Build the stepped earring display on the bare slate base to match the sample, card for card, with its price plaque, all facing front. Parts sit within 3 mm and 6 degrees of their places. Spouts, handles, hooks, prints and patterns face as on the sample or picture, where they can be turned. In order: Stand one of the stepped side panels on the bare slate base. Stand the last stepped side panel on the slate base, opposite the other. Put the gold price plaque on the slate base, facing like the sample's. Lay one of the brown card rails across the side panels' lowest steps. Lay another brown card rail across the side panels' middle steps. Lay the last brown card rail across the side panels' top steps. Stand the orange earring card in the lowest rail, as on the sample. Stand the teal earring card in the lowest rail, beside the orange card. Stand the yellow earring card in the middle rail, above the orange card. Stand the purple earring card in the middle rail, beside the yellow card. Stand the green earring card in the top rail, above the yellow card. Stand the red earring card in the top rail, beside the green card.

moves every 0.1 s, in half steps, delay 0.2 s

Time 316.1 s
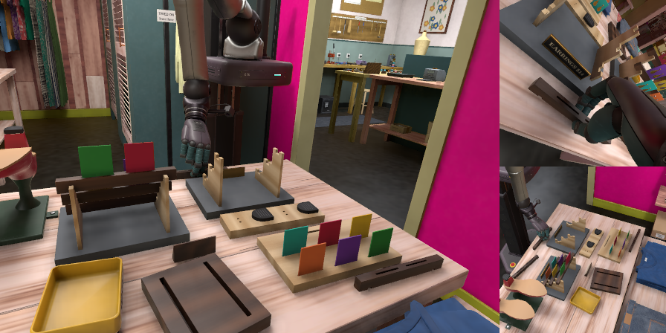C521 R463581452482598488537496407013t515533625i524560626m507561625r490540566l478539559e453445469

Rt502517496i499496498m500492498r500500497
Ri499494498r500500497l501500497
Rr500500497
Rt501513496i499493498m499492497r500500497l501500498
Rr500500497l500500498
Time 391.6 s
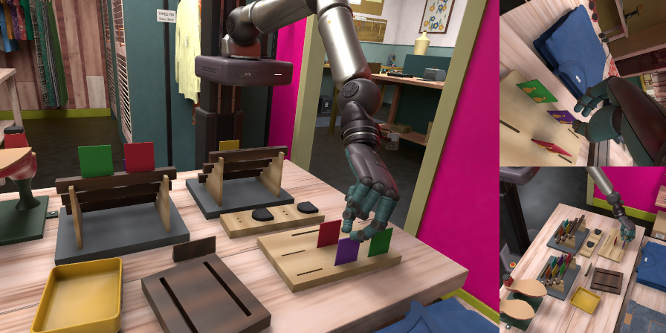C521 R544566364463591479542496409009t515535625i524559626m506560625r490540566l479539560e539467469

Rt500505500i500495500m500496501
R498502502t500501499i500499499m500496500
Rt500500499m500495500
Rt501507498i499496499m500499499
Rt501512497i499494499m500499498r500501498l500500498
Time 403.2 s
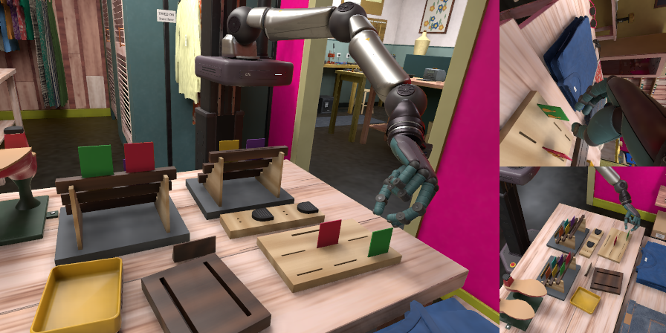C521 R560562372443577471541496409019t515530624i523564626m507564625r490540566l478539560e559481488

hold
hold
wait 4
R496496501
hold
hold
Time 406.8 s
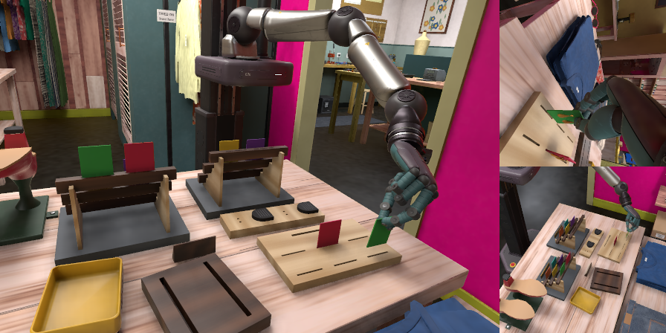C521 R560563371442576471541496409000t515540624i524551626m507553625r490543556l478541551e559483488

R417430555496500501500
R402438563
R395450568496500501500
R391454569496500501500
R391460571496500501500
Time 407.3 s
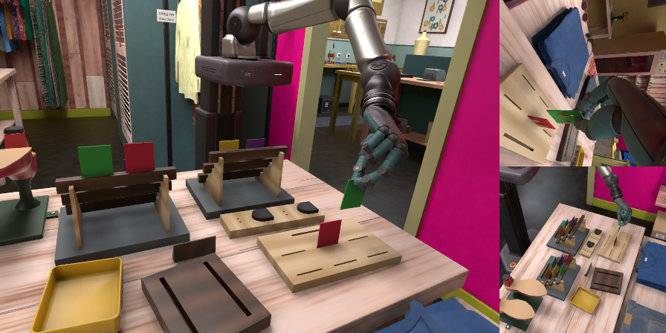C521 R546549380443576469541494409000t515540624i524551626m507553625r490543556l478542551e562466496

R389460571496500501500
R389460571496500501500
R389462571496500501500
R389462571496500501500
R391464571496500501500e491464518
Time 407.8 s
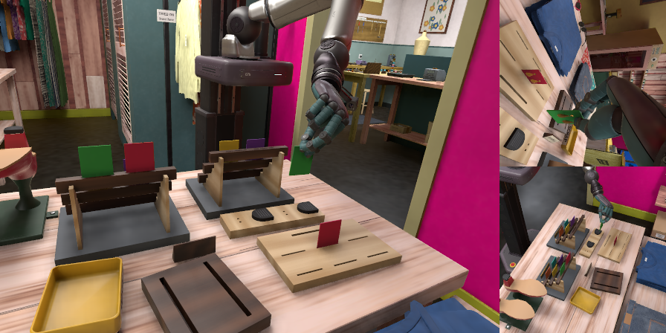C521 R523540395443574466542491410000t515540624i524551626m507553625r490543556l478542551e563454505

R395468568496500501500
R402474563496500501500
R415486555496500501500
R430498545
R452512529498500500500
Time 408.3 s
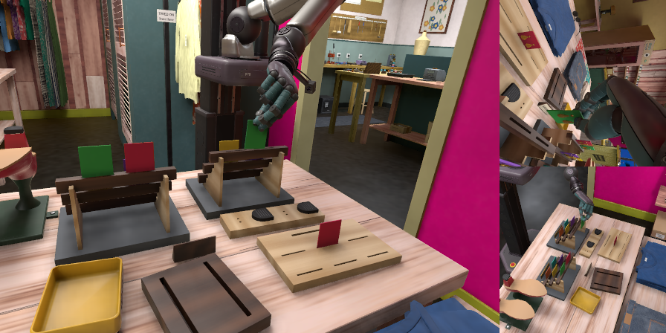C521 R502533409443573463542488410000t515540624i524551626m507553625r490543556l478542551e560446508

R472520516t503511497i498493497
hold
R494508503
hold
hold
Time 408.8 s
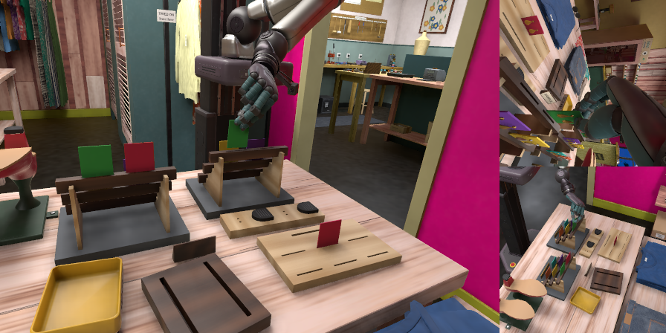C521 R494536413443573462543487410000t515539624i524551625m507553625r490543556l478542551e560448506

R498500500
R498500500
hold
hold
R498500500
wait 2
R500502500
R500504500498502502500
R500506502499504504500
R500506502
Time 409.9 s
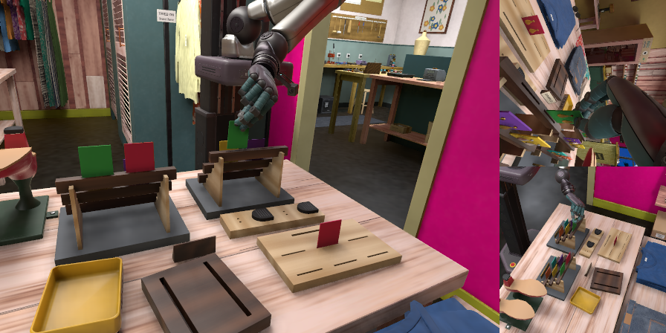C521 R494536413443573462542487410000t515539624i524551625m507553625r490543556l478542551e561448506

R500508502
R498510500
R496510501504500497500
R493508497510500497500
R491506495511500494500
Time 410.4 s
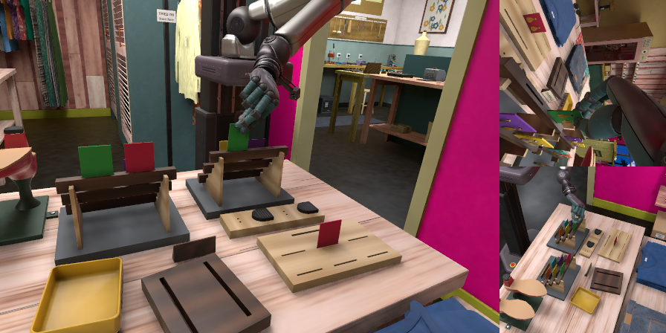C521 R494538413440571463541487410000t515539624i524551625m507553625r490543556l478542551e563452507

R491506495511500492500
hold
hold
hold
hold
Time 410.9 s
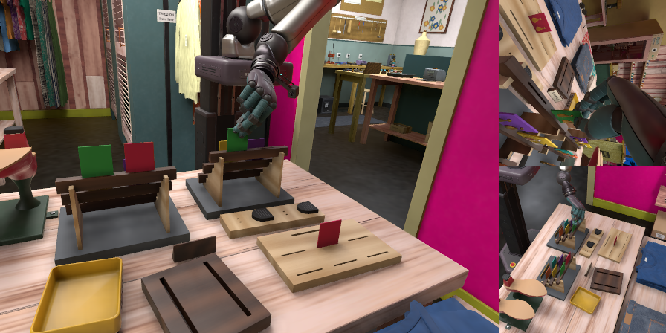C521 R493540413443575468541491409000t515539624i524551625m507553625r490543556l478542551e558446502

hold
hold
hold
R496502501
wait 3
Rt502506498i499497499m500497499
Rt501500500i500500501m500499500
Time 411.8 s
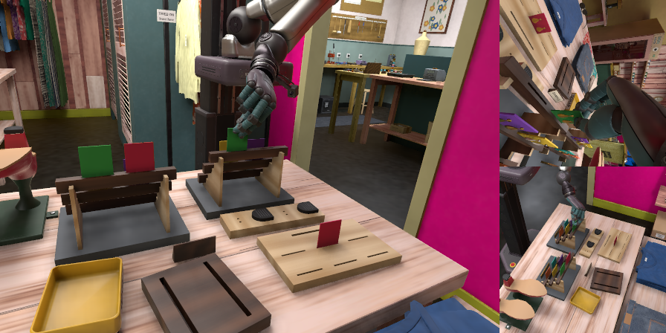C521 R493540413443576468541492409000t515539624i524551625m507553625r490543556l478542551e557445502

Rt500498500i500502500m500502500
Rt500496500i500505500m500504500
R496500503t500493500i501513501m500508500r500499502l500499501
Ri500509500r500497503l501497503
Rt500497500i500504499r500499505l501498505
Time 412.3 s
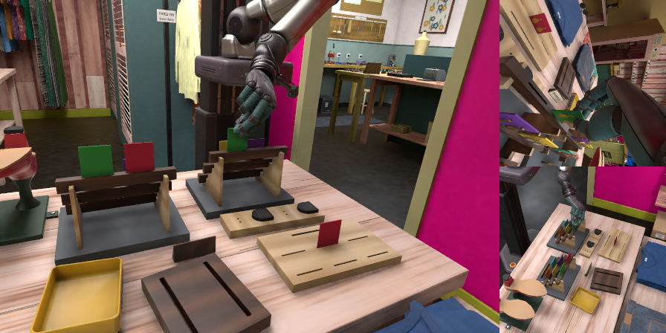C521 R493540413443576468541492409004t514536624i524555626m507556625r490543556l478541551e557446502

Rm500501500r500499503l501499503
Rt501501500r499501504l500500502
R496500503r500500504l500501503
R497496505
R495490507r500500502l500500503
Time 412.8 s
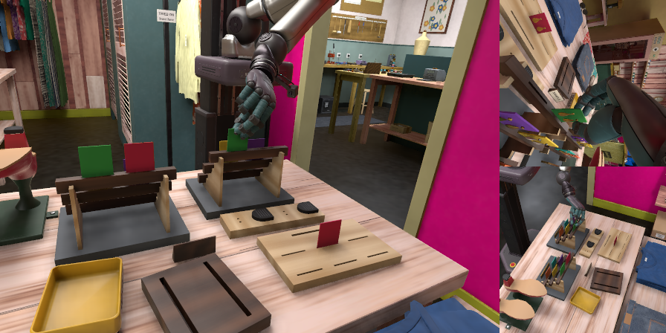C521 R493540413443576468541492409014t515532624i524561625m507562625r490541562l478539556e557445502

R495474505r500499502
R496456503
R496454503
R496468503l501500500
hold
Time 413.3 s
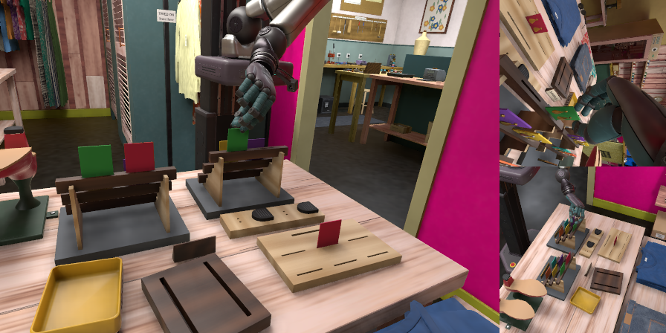C521 R493535414443576468541492409014t515533625i524561625m507562625r490540566l478539559e556442503

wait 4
R498498500
R500498500
hold
hold
hold
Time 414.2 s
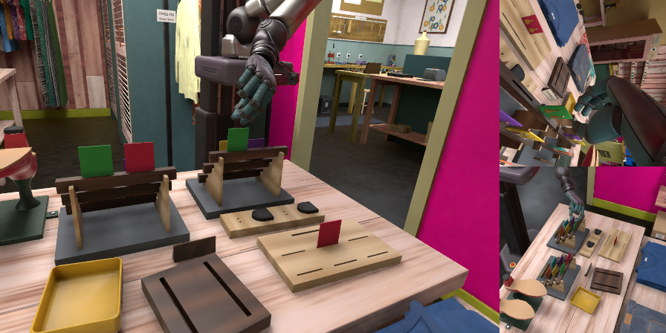C521 R493532414443576468541492409014t515533625i524561625m507562625r490540566l479539559e554437505

R493496497504496499500
R489496492508494501500
R489510492508494501500
R491526495
R498530498
R498524500
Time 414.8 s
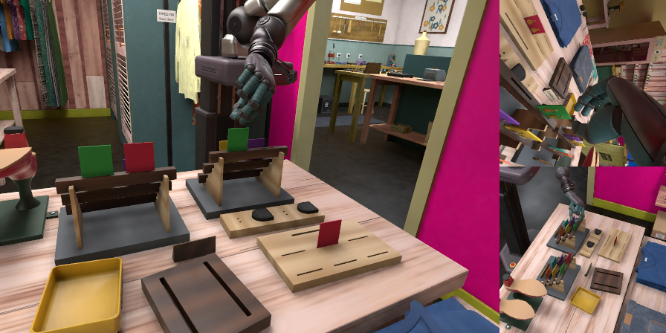C521 R492532413444577469543495410014t515533625i524561625m507562625r490540566l479539559e550434503

R497514505
R495506507
R495502509
R495500507
R495498505
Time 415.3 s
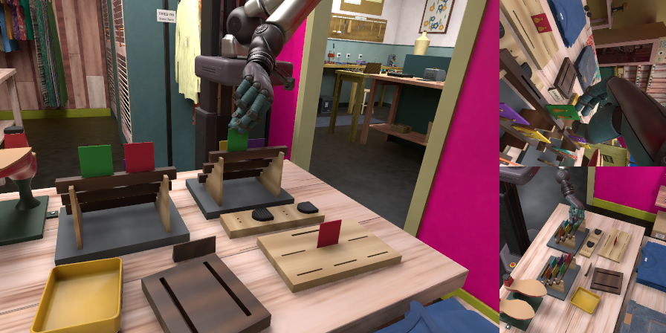C521 R492537413444577469544496410014t515533625i524561625m507562625r490540566l479539559e552438500

hold
R498496500
R500490498
R500476498e494484511
R498462498
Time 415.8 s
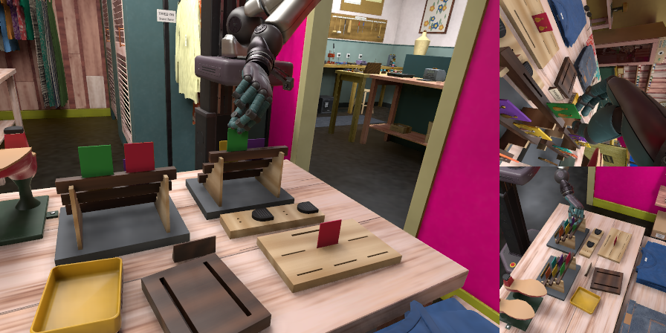C521 R491537413444577469544496410014t515533625i524561625m507562625r490540566l479539559e552438500

R498466500
hold
hold
hold
R498498500
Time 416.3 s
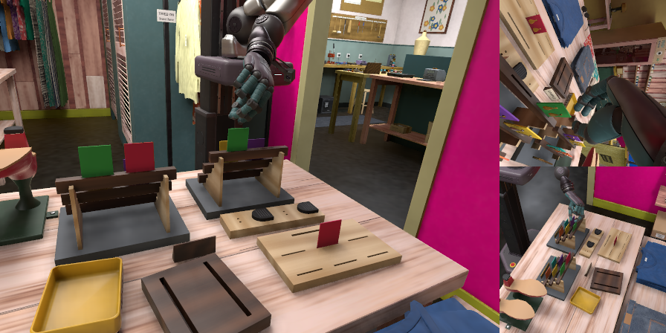C521 R491532413444577469544496410014t515533625i524561625m507562625r490540566l479539559e549434503

hold
R498498500
R499498496
R501506494498498502500
R499524496
R500534498
R498530500500500500500
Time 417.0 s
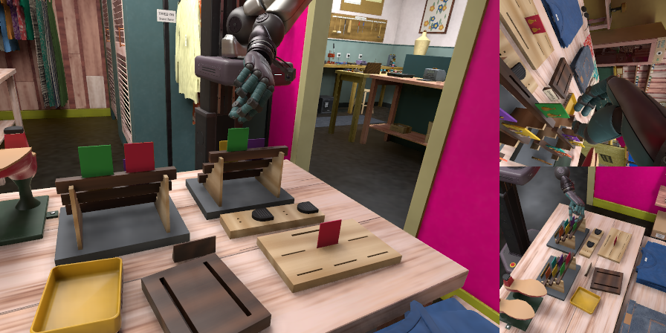C521 R492531412444577469544496410014t515533625i524561625m507562625r490540566l479539559e550434503

R496520503
R495508507
R495504509
R495500509
hold
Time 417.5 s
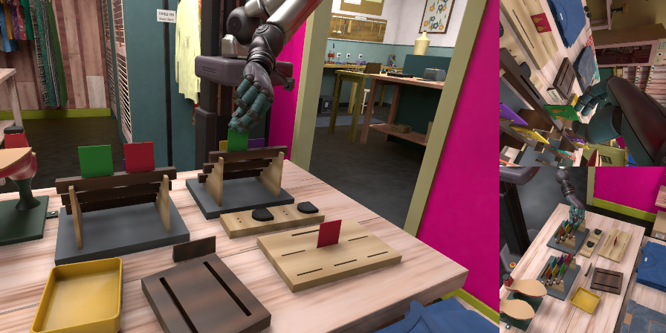C521 R492537412443576468544496410014t515533625i524561625m507562625r490540566l479539559e553440500

R497498505
R498496502
R498494498
R498484498
R498468498
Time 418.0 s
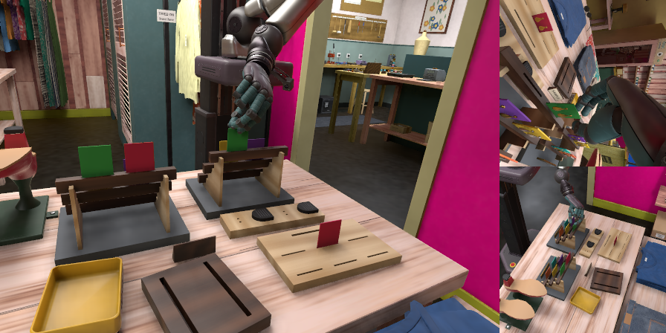C521 R491537413443576468544496410014t515533625i524561625m507562625r490540566l479539559e553440501

R498462500
R498472500
hold
hold
hold
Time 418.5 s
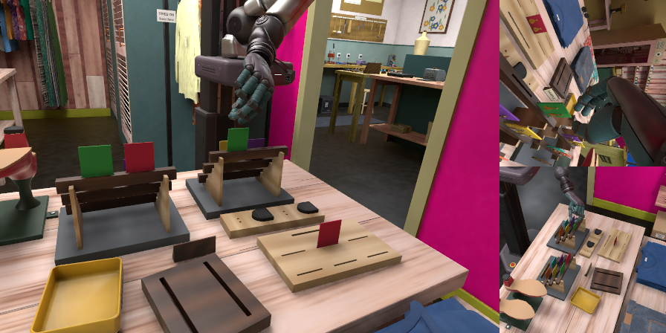C521 R492532413444576468544496410014t515533625i524561625m507562625r490540566l479539559e550434503

hold
R500500498
R501502496
R501518496
R500532498500500498500
R498534500
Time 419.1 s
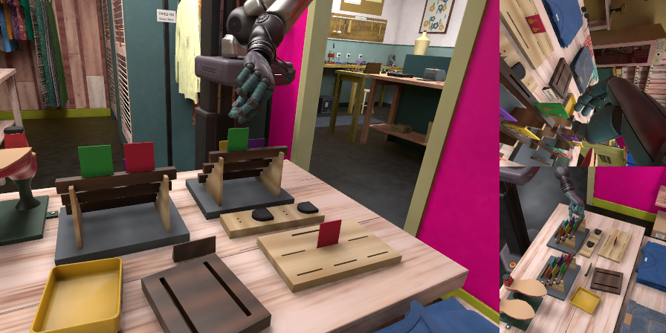C521 R492531412443576468544496410014t515533625i524561625m507562625r490540566l479539559e550434503

R498524502
R497512505
R495506507
R493502509
hold
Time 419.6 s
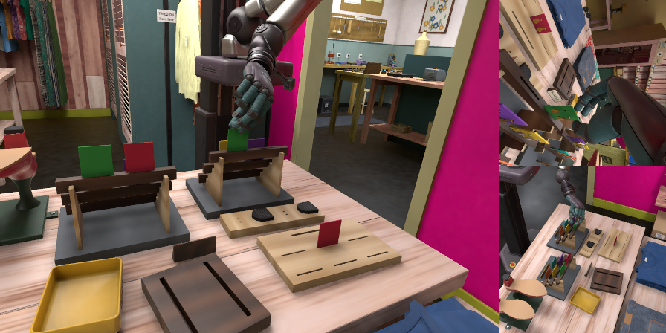C521 R492537412444577468544495410014t515533625i524561625m507562625r490540566l479539559e552439500

R497498505
hold
R498496500
R498490498
R500474498
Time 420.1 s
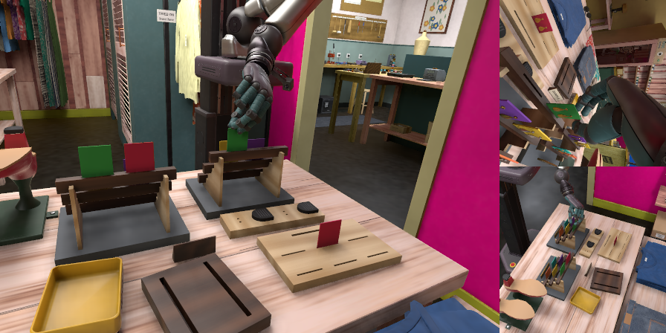C521 R491537413444577468544495410014t515533625i524561625m507562625r490540566l479539559e552439500

R498462498
R498466500
hold
hold
hold
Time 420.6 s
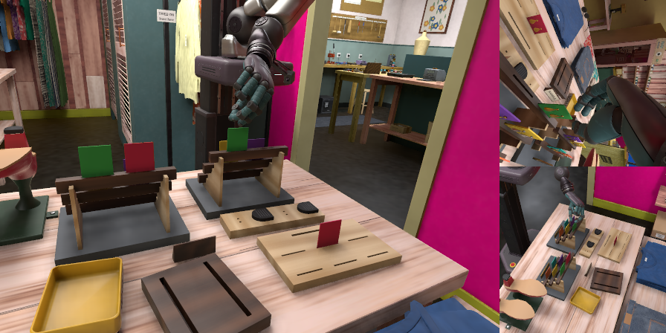C521 R492532413444577468544495410014t515533625i524561625m507562625r490540566l479539559e550434502

hold
R513494490500502500500t500497500i500503500m500503500
R531492475
R556508455
R574528440
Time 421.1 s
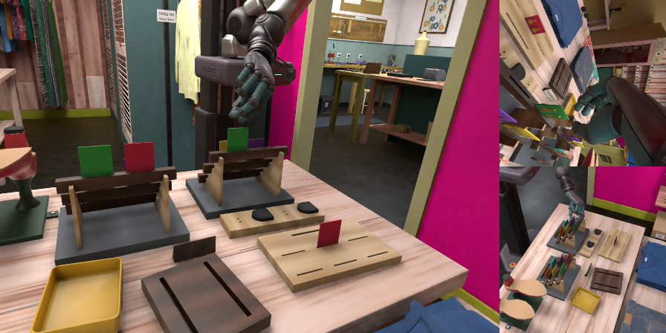C521 R493531412444577469544495410017t515531625i524563625m507563625r490540566l479539559e549433503

R588548428
R594558425500502500500
R594562425
R592564426
R592564426
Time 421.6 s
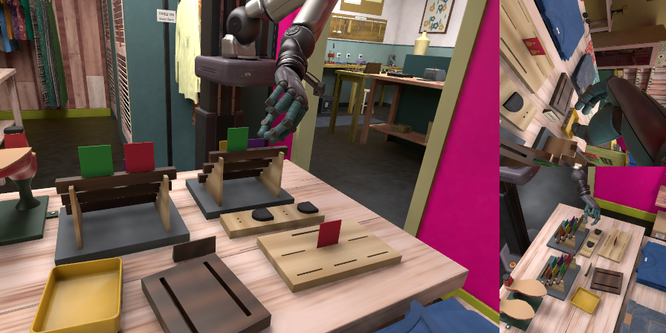C521 R510539398443576470543496410020t515530625i524564625m507564625r490540566l479539559e554441501

R590566426500502500500
R587566430
R579564436
R567558448500500498500
R553552460
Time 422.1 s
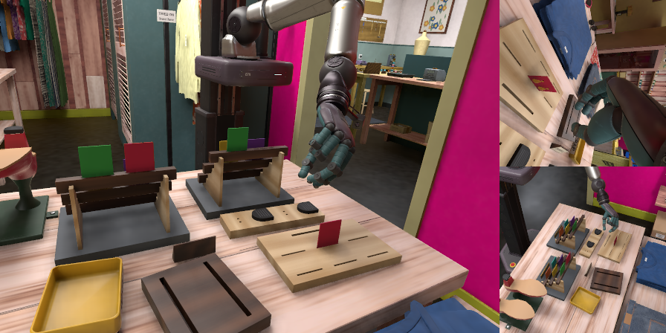C521 R529552383442576471541497409020t515530625i524564625m507564625r490540566l479539559e559459494

R533544475
R518536485
hold
R500510498
hold
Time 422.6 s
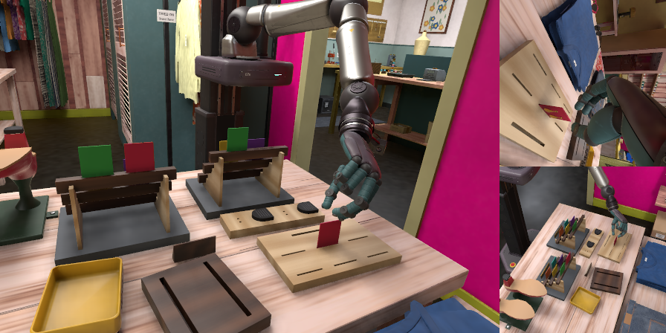C521 R538563376443577471541496409020t515530625i524564625m507564625r490540566l479539559e559472489

hold
hold
R498510500t500506500i500496500m500495500
R498522500
R498530500t500506500i499496500m500494500
R496532501t500505500i499496500m500494500
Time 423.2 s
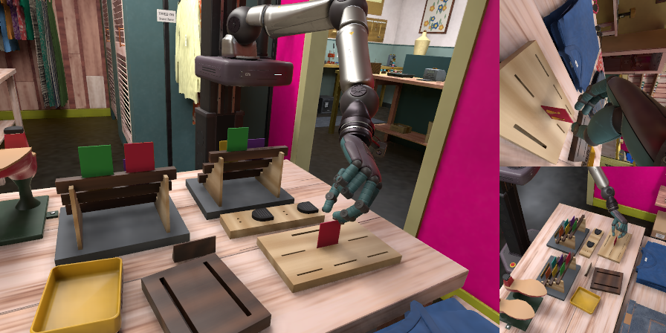C521 R539564376443577471541496409018t515531625i524563625m507563626r490540566l479539559e559474488

R498524500t500505500i500496500m500494500
R498516502t500505500i500496500m499494500
Rt500505500i500496500m499495500
Rt500501499i500495500m500499499
R496502501i500495500m500500499
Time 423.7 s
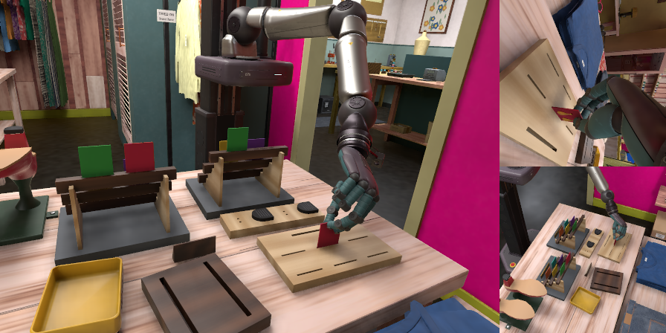C521 R539570375443577471541496409001t515539625i524557625m507554626r490540566l479539559e559479488

Rt501505499i500500499m500497499
Rt502510497i499499499m500495498r500500499l500500499
Rt502515495i499498498m500493497r500500497l500500497
R496494501i499496498m499493497
R498482500t502513496i499495498r500500497l501500497
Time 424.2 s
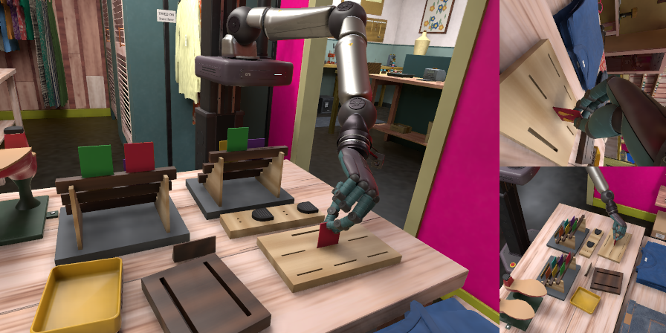C521 R539570376443577471542496409000t514540625i524554625m506553626r490540566l479539559e559480488

R498470500t502512496r500500497
R498462500l501501498
R498468502m500492496r500500497l500500498
hold
Rr500501497l500500498
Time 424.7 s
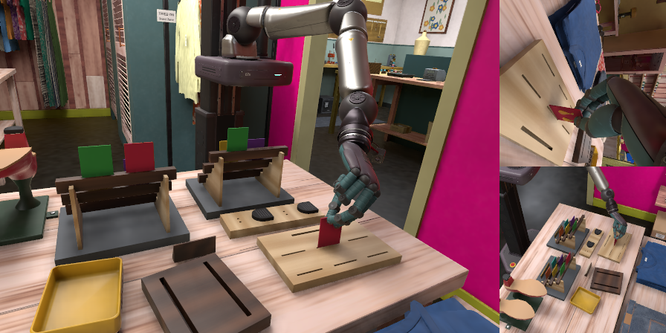C521 R539566375443577471542496409000t515541625i524554625m506553626r490540561l479540555e559476488

hold
hold
R488486514r499501499l500501499
R478472532500498502500
R464454554501496504500
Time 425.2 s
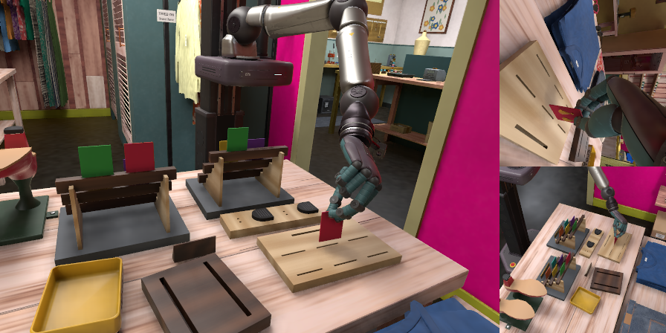C521 R539564376443577471541496409000t515541625i524554625m507553626r490541558l479540552e559474488

R454442572501496506500r500501499l500501499
R444436583501496506500
R441434590501496506500
R439434592501496506500
R439432592501496508500
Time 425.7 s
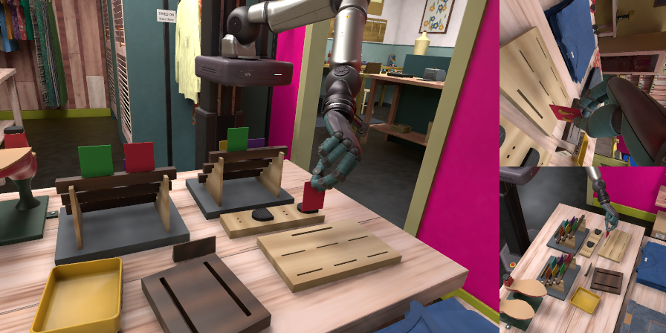C521 R530554388441575469544498410000t515541625i524554625m507553626r490542556l478542551e562464497

R439434592501496508500
R439436592503494508500
R441442590503496506500e495442561
R444450583503496506500e494452557
R452464572501496506500e499472551
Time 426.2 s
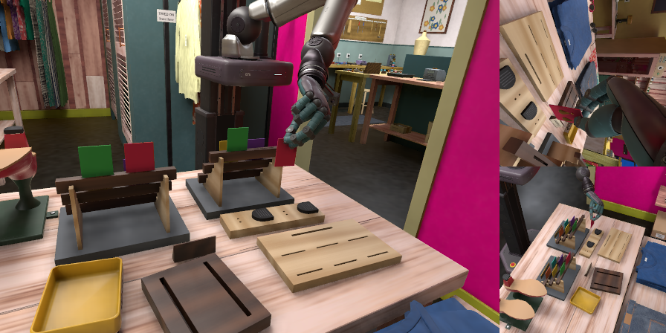C521 R518540407439572467548500412000t515541625i524554625m507553626r490542556l478542551e563449511

R460480559e502484538
R471498539
R483512521
R491514507
hold
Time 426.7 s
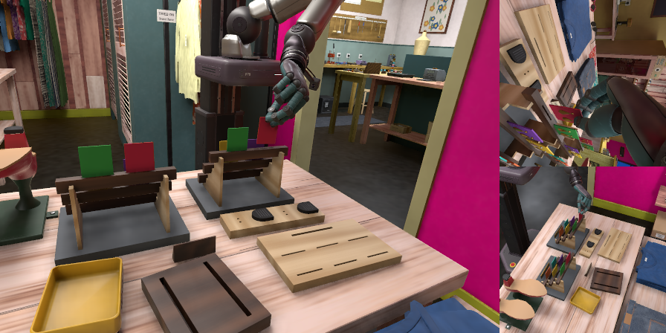C521 R509534420438570466550502413000t515541625i524554625m507553626r490542556l478542551e563443520

hold
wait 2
R498502502
hold
R498506502500498500500
R498506502
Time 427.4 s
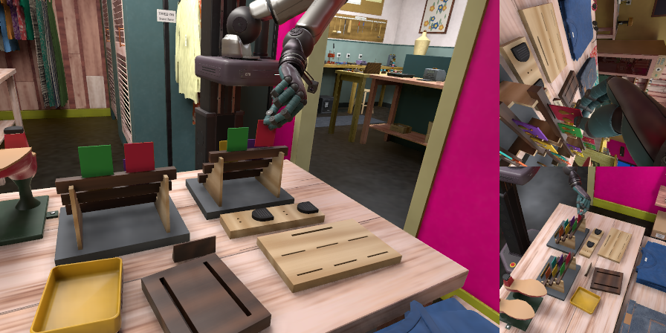C521 R509536421437570466550502413000t515541625i524554625m507553626r490542556l478542551e564445520

R498508502
R496510501502500500500
R494510499506502497500
R491508495511502494500
R491506495511500494500
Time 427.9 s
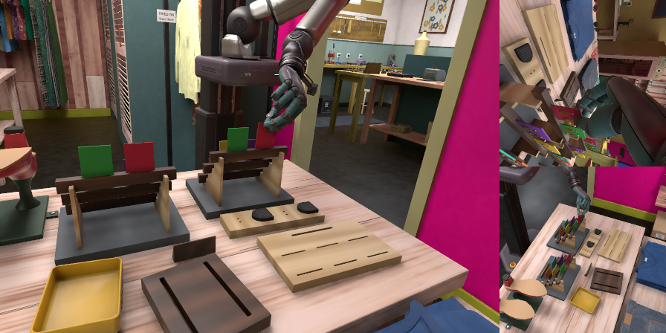C521 R509538421438571466550503414000t515541625i524554625m507553626r490542556l478542551e564446520

R493504495509500493500
R496502499
hold
hold
hold
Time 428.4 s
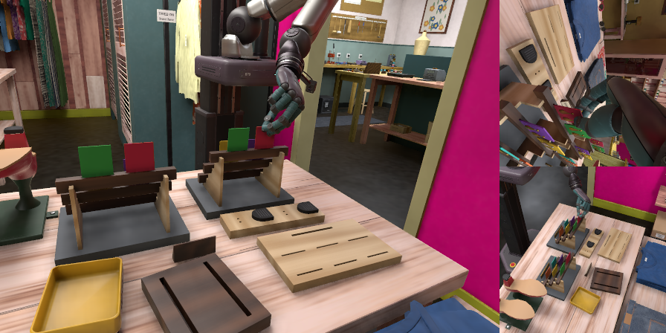C521 R508539420440575471550506413000t515541625i524554625m507552626r490542556l478542551e559439514

hold
hold
R496502501
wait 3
Rt501506498i500498499m499496498
Rt501500500i500500501m500499500
R496500501t500498500i500502500m500502500
Rt500496500i500504500m500505500
Rt500493499i500509499m500510499r500499502l500499501
